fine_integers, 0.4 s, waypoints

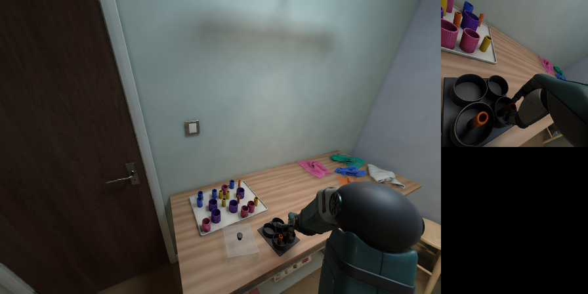R 516 -144 841, 2 -1 -100, 95 -33 2, 12, tips 15 28 124, 15 67 125, 6 43 70. Base. Camera 32 177 1530, 90 4 -44, 4 -100 0
51564,-14362,84095,25427,18124,145,1222,1528,2760,12422,1504,6654,12528,633,4308,6971,0,0,0

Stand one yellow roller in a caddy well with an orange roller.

54813,-12346,88038,24860,18876,171,1307,1494,2728,12425,1526,6578,12522,641,4373,7293,-10,0,-1
